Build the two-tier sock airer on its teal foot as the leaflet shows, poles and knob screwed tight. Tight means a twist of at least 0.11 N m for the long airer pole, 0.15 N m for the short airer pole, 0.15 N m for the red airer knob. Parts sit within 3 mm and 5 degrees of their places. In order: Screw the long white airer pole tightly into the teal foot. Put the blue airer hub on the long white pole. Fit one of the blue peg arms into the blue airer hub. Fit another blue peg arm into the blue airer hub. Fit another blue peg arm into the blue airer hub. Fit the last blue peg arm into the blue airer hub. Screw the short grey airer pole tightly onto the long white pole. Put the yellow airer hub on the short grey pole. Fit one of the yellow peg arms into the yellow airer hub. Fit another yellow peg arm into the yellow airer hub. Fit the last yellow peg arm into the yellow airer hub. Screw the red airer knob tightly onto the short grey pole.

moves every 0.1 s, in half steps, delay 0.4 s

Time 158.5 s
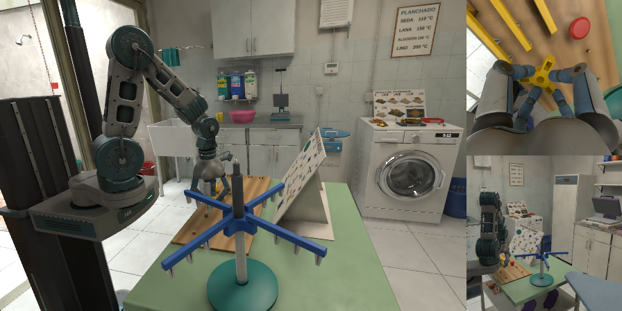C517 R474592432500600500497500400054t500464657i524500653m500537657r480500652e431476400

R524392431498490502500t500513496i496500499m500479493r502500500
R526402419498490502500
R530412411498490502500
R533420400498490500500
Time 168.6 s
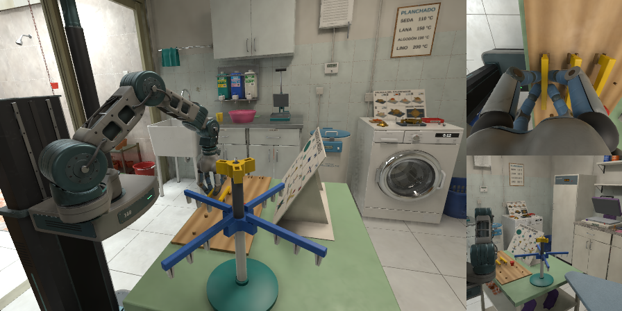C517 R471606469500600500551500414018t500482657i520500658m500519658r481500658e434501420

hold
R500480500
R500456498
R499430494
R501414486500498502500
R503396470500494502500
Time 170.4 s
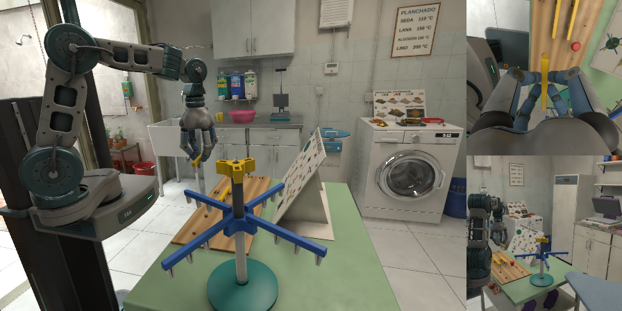C517 R468553425500600501561501421016t500483657i519500657m500518657r482500657e406478384

R537446382498492500500m501479489
R539454398498494500500m501479489
R538462416498496502500m501480489
R537462428500494502500m501480489e542498500
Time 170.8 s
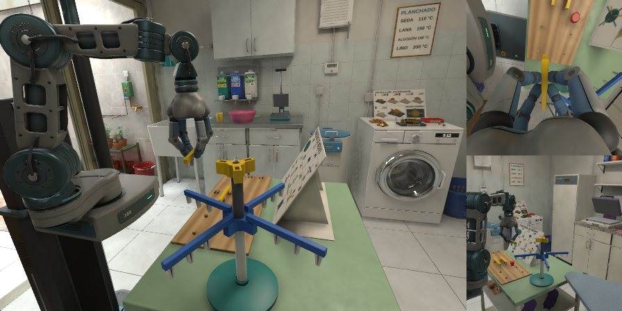C517 R470541398500600501565501424016t500483657i519500657m500518657r482500657e400476378

R547458419500494500500m501480489e554498495
R555456402500492498500m501480489
R558462396498492500500m502480489
R553466399498492500500m502480489
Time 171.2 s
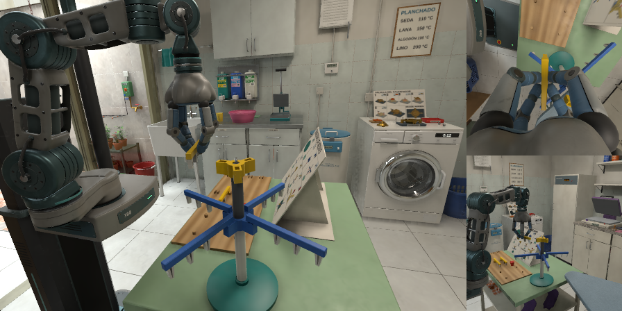C517 R477532377499600500568500427016t500483657i519500657m500518657r482500657e407477376

R546478409496492500500m502480489
R539492420496492500500m502480489
R528510437498494500500m502479489
R518524454498494500500m502479489
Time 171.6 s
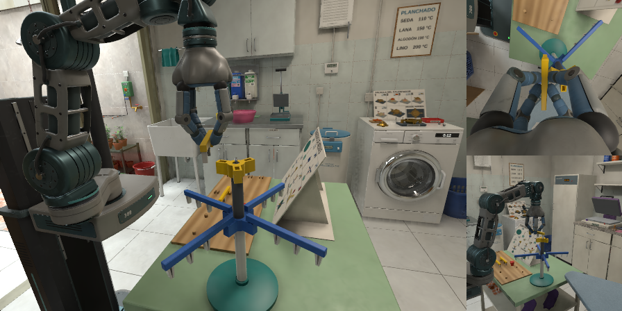C517 R488522358500600501572501431015t500483657i519500657m500518657r482500657e423480371

R509528473i479499489m502479489
R505526489498498498500i479499489m502480488
R502516498i479499489m502480488
R500508500i479499489m502480488
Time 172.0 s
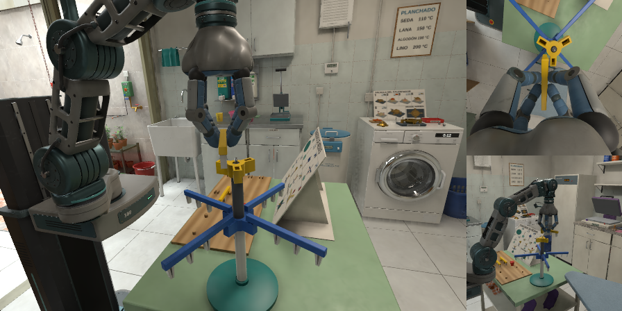C517 R495522343499600501576501435015t500483657i518500657m500518657r482500657e433484366

Ri479499489m502480489r520499489
Ri479499489m502480489r520499489
Ri479499489m502480489r520499489
Ri479499489m502480489r520499489
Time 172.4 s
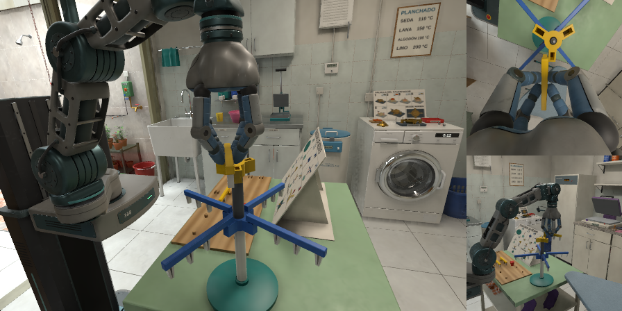C517 R496526340500600500577500436015t500483657i518500657m500518657r482500657e432484365

Ri479499489m502480489r520499489
R510500501500498500500i479499489m502480489r520499489
R520502504500496500500i479499489m502480489r520499489
R522506504i479499489m502480489r520499489
R516506502i479499489m502480489r520499489
R508506501i479499489m502480489r520499489
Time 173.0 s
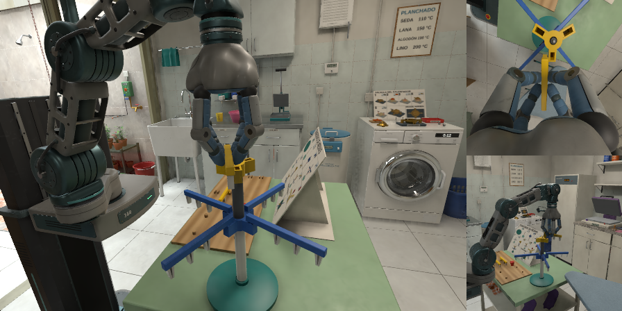C517 R497527340500600500577500436015t500483657i518500657m500518657r482500657e433484365

R502506500i479499489m502480489r520499489
R500508500i479499489m502480489r520499489
R498510500i479499489m502480489r520499489
R500516500i479499488m502480489r520499489
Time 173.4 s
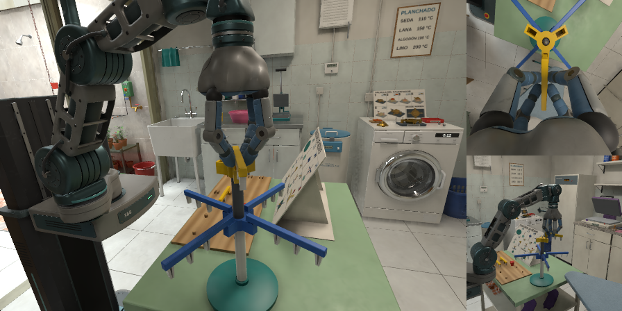C517 R500528341500600500578500437015t500483657i518500657m500518657r482500657e436486365

R500520500i479499488m503480489r520499489
R500520500i479499488m503480489r520499489
R500518500t501513494i479499489m503480489r520499489
R500514500t501513494i479499489m503480489r520499489
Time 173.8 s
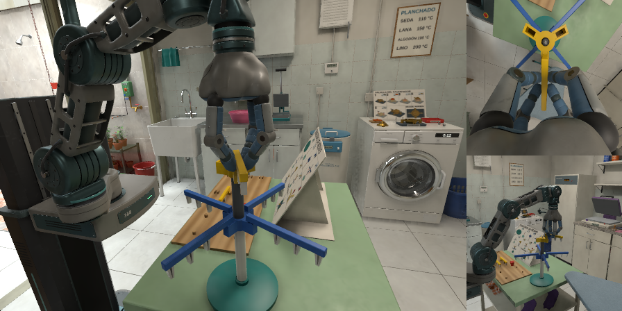C517 R500530341500600500578500437015t500483657i518500657m500518657r482500657e435485365

R500508500t501513494i479499489m503480489r520499489
Rt501513494i479499488m503480489r520499489
Rt501513494i479499488m503480489r520499489
Rt501513494i479499488m503480489r520499489
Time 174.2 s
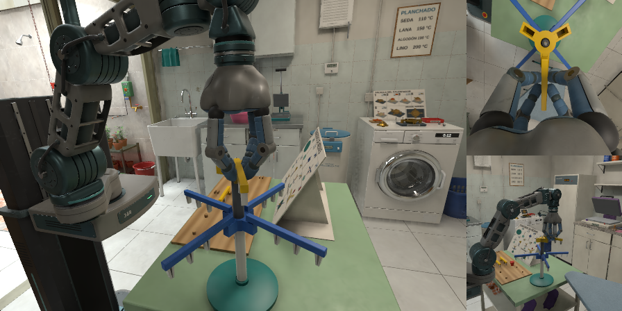C517 R500534341500600500578500437015t500483657i518500657m500518657r482500657e434485365

Rt501513494i479499488m503480489r520499489
Rt501511495i482499491m502483491r517499491
R500502500t500505498i492499497m501493497r507499497
Rt500499500i501500500m500501500r499500500
Rt500497500i503500500m500503500r497500500
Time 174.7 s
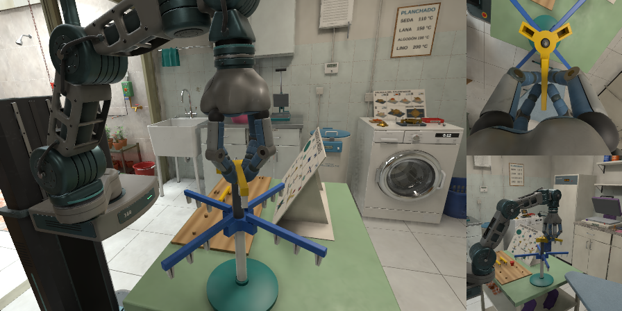C517 R500535341500600500578500437015t500483657i518500657m500518657r482500657e434485365

R500498500t500495500i505500500m500504500r495500500
R500484500t500491499i508500499m500508499r492500499
R500468502t500491499i508500499m500509499r491500499
R501448508t500495500i504500500m500505500r495500500
R497432514500502500500
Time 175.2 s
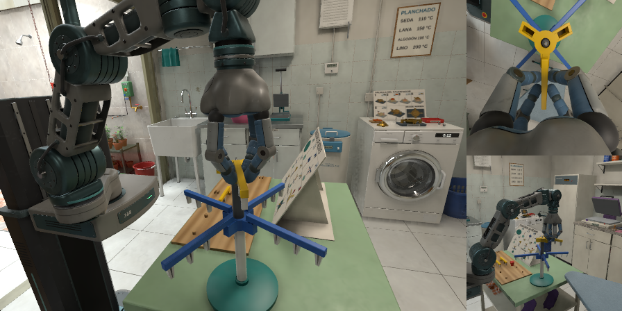C517 R500535341500600500578500437021t500481658i521500658m500520658r480500658e434485365

R496438539500504500500
R492458565500506500500r501500500
R489492593500506502500
R484520612500508502500
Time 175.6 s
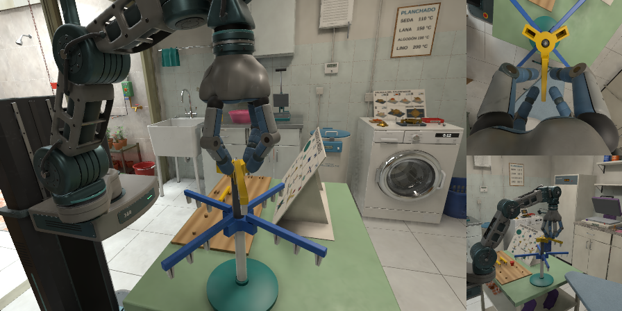C517 R500526342500600500578500437037t500472657i528500657m500528657r472500657e437485366

R483542620500508500500e447480535
R483556622502508500500e453486531
R483560616502508500500
R486558608502508500500
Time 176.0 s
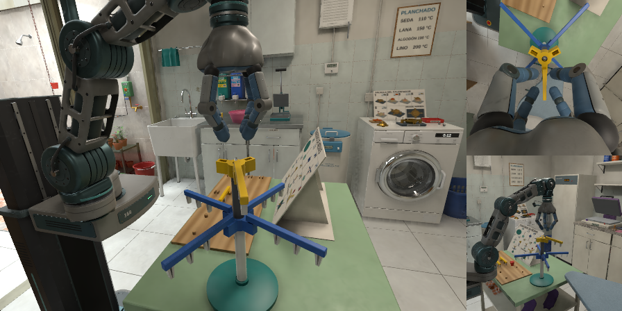C517 R498521357500600500575500434036t500472657i528500657m500528657r472500657e431481374

R488558610500508500500
R487560616500508500500
R485562620502508500500
R483564620502508500500
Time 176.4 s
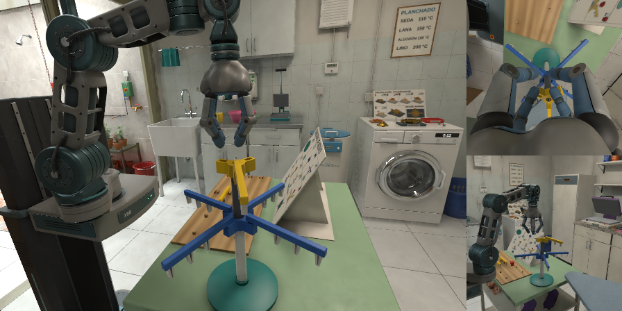C517 R495532383500600500571500429036t500472657i528500657m500528657r472500657e423478380

R485566620502508500500t500499500i501500500m500501500r499500500
R485566620502508500500
R485566620502508500500
R483566620502508500500
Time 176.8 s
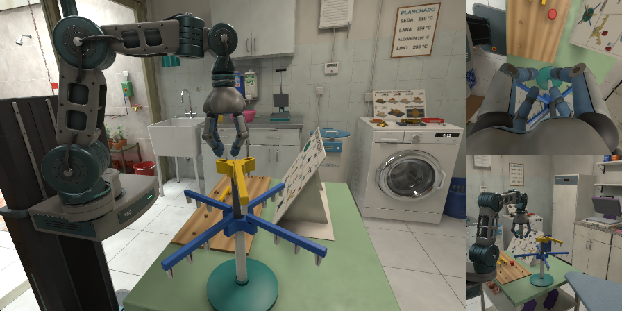C517 R491545407500600499567500425036t500472657i528500657m500528657r472500657e424478386

R485570618502510500500
R486576612502510500500
R487578600502508500500r499500500
R490580583504508500500e529534555
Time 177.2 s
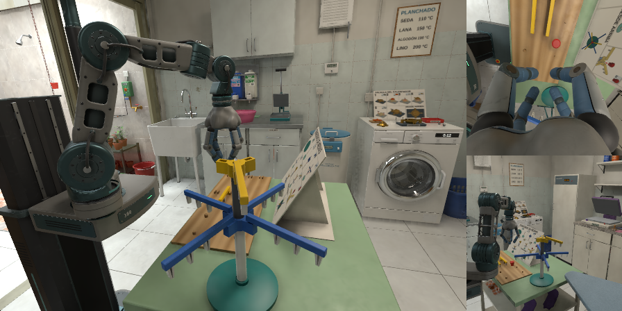C517 R488559432500600499562500422038t500472657i528500658m500529657r472500657e430479396

R492578565504508498500
R494576547502510498500
R497568532502508500500
R500560520502508500500
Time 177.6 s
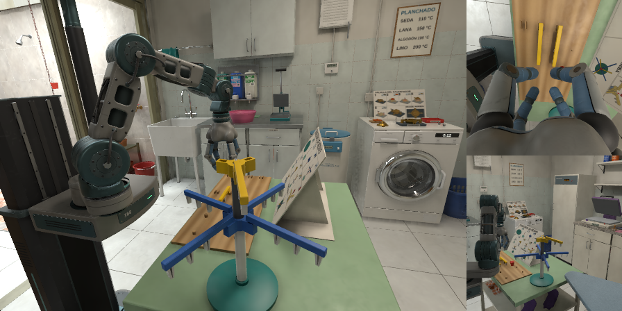C517 R485576455499600499557500418038t500472657i529500658m500529657r471500657e438484410

R501546508
R500532504502504500500
R500520502
hold
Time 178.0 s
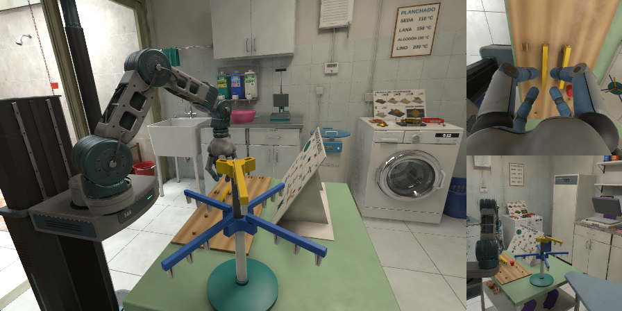C517 R484591464500600500552500415038t500472657i529500658m500529657r471500657e443490418

R500502500
hold
hold
R504512498
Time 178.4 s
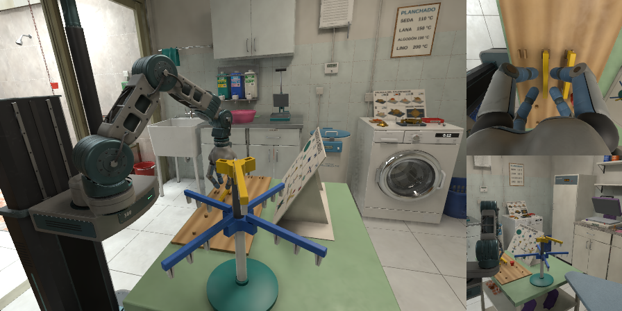C517 R484597465500600500550500414038t500472657i529500658m500529657r471500657e444492420

R506526497500500498500
R504532498
R500530500
R500524498
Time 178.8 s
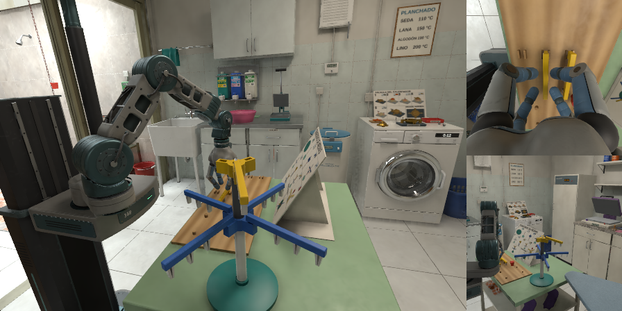C517 R484598465500600500550501414038t500472657i529500658m500529657r471500657e445492420

R500518498t500506500i494500500m500494500r506500500
R500508500t500512500i488500500m500488500r512500500
Rt500512500i488500500r512500500
R500500500t500505500i492500500m500492500
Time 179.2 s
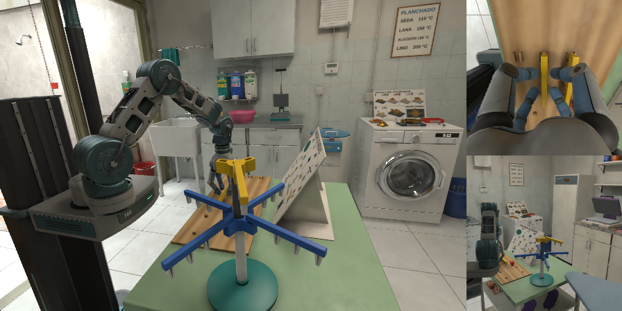C517 R485605465500600500550500414038t500472657i529500658m500529657r471500657e447495422

Rt500503498i494500497m500495497r505500497
Rt500508495i487500492m500487493r512500493
Rt500513492i480500487m500481488r519500488
hold
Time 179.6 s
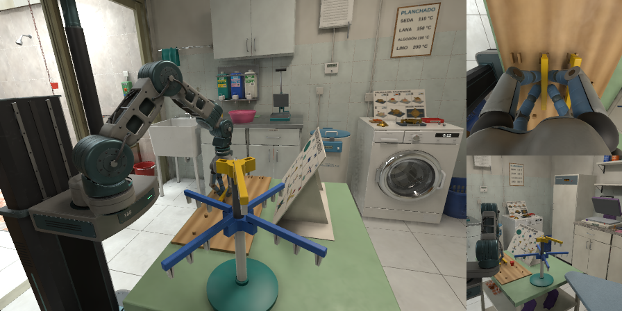C517 R485605465501600500550500414020t500481658i520500659m500520658r480500658e447495422

Ri483500490m500484491r517500491
Rr515500492
Rt500510495
hold
hold
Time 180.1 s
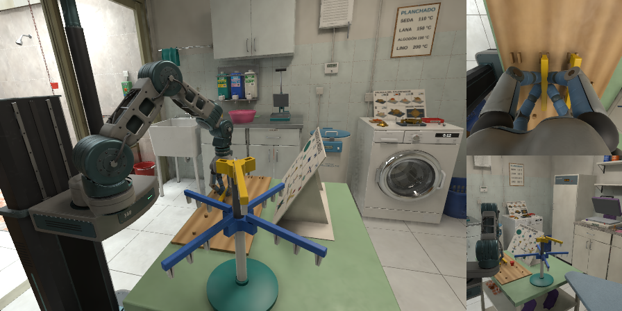C517 R485606465501600500550500414015t500483656i517500656m500517656r482500656e447495422

R500480500
R500458496498504502500
R500434484498512502500
R501420466500522500500
R498408440500534500500
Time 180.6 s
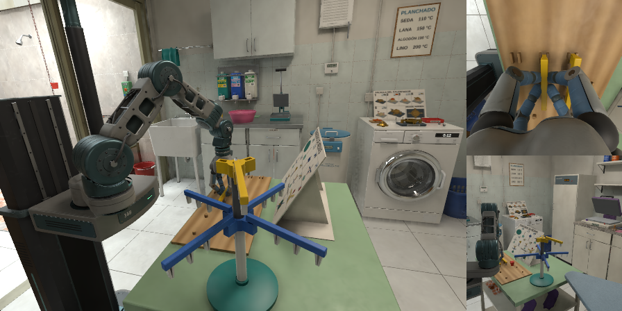C517 R485604465501600500550500414016t500482656i518500656m500518656r482500656e446495422

R498402420498542500500
R499404406498546502500
R500408398500550502500
R500412392498550500500
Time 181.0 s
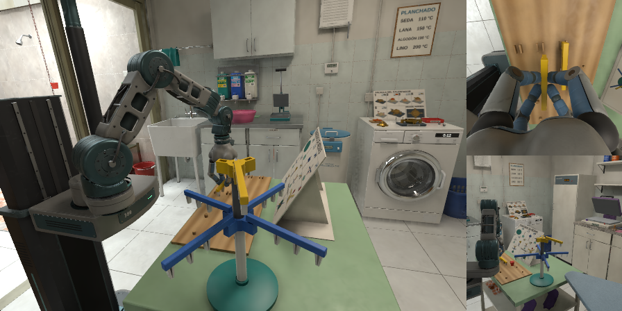C517 R485588458500600500536500407016t500482656i518500656m500518656r482500656e441487413

R498416390498550500500
R498418390498550502500
R499416388498550502500
R501416387498550502500
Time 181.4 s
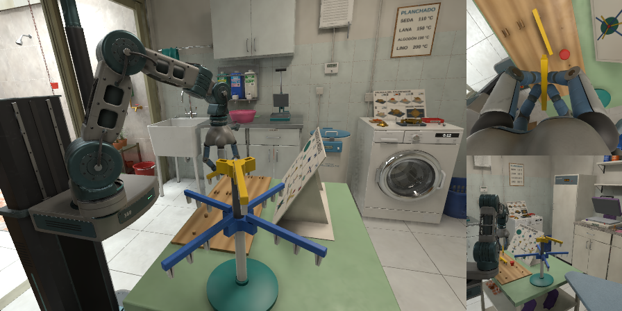C517 R485568437501600500502500400016t500482656i518500656m500518656r482500656e429479396

R500416390498550502500
R500418390498550500500i483499491r516499491
R500422396498548500500
R499444426498536502500
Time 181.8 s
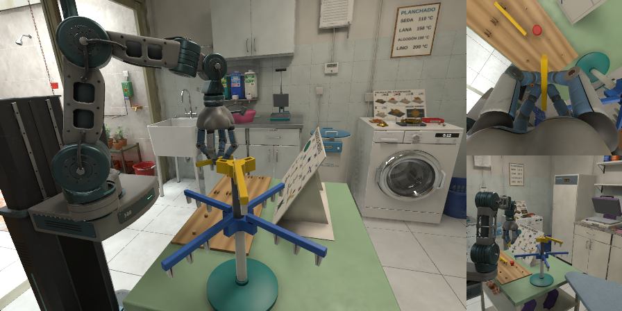C517 R484550413500600500466500406016t500482656i518500656m500518656r482500656e418476385

R502468456500522502500i483499491r516499491
R503484472500516500500i483499491r516499491
R503486472500516500500i483499491r516499491e499496510
R499484472500516500500i483499491r516499491e498494520
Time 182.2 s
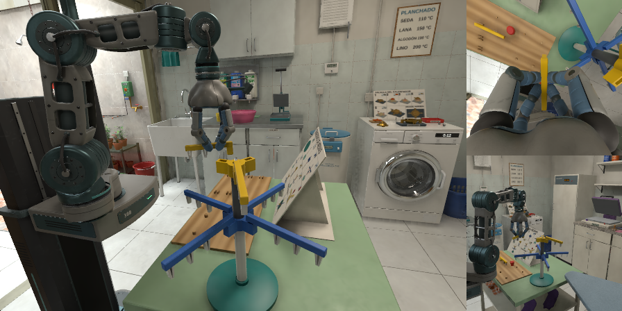C517 R484534393500600500438500422016t500482656i518500656m500518656r482500656e413476381

R500484476498516500500i483499491r516499491e500496518
R498480462498526500500i483498491r516498491e503500508
R498470440498538500500i483498491r516498491
R500470436500544500500i483498491r516498491
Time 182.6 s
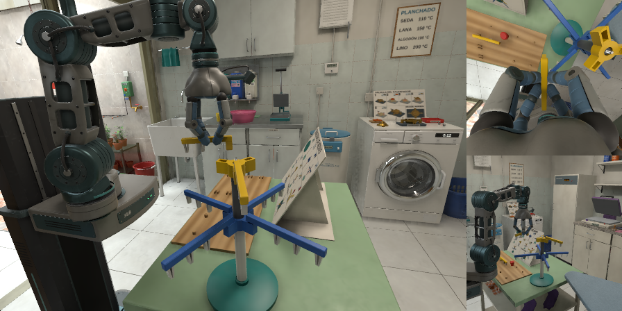C517 R484530386500600500429500430016t500482656i518500656m500518656r482500656e413475382

R499480446500542500500i483498491r516498491
R498496462498534500500i483498491r516498491
R500512478498522500500i483498491r516498491
R501514492500510500500i483498491r516498491
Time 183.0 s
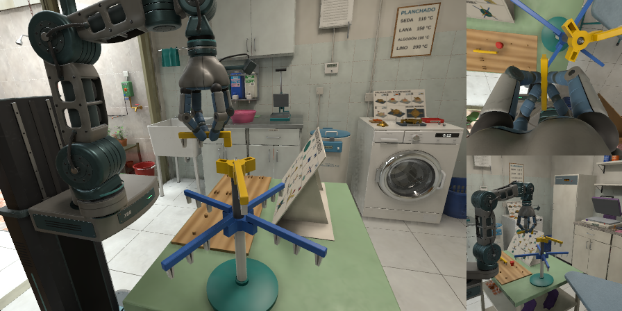C517 R484525376500600500414500450016t500482656i518500656m500518656r482500656e414475383

Ri483498491r516498491
Ri483498491r516498491
R500500500i483498491r516498491
Ri483498491m501483491r516498491
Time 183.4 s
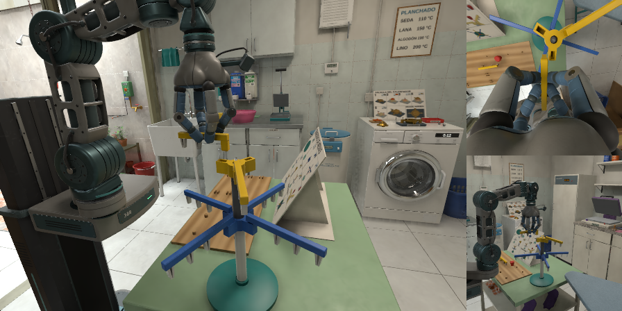C517 R484526370500600500406500466016t500482656i518500656m500518656r482500656e414475382

Ri483498491m501483491r516498491
Ri483498491m501483491r516498491
R497502492500502500500i483498491m501484491r516498491
R494504482i483498491m501483491r516498491
R492506479i483498491m501483491r516498491
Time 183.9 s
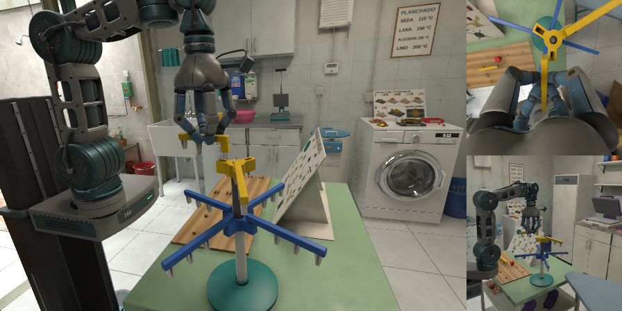C517 R484526370500600500406500466016t500482656i518500656m500517656r482500656e414475382

R494508482i483498491m501483491r516498491
R497508490i483498491m501483491r516498491
R500508496i483498491m501483491r516498492
R500508500i483497491m501483491r516497492
R500510500i483497491m501483491r516497491
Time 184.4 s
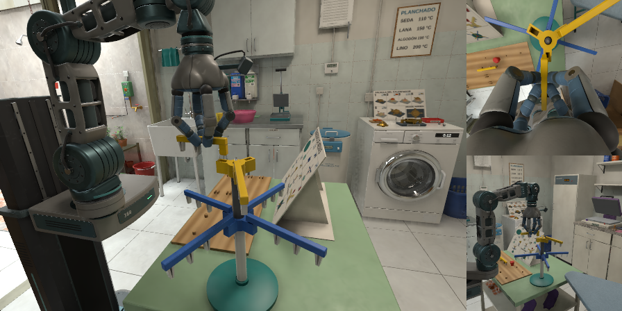C517 R483527367500600500406500466016t500482656i518500656m500517656r482500656e413475381

R500516500i483497491m501483491r516497491
R498522500i483497491m501483491r516497491
R498524502i483497491m501483491r516497491
R500520502i483497491m501483491r516497491
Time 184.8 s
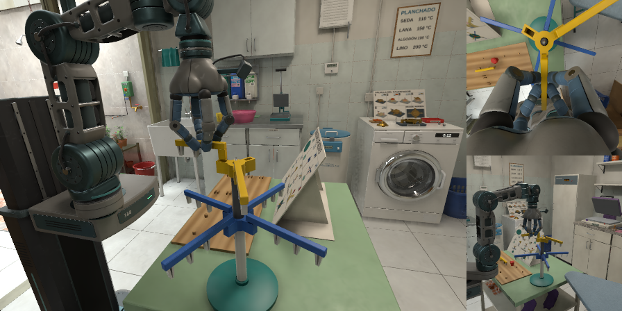C517 R483529366500600500406500466016t500482656i518500656m500517656r482500656e413475381

R500514502i483497491m501483491r516497491
R500508500i483497491m501483491r516497491
R500504500500500500500i483497491m501483491r516497492
Ri483497491m501483491r516497492
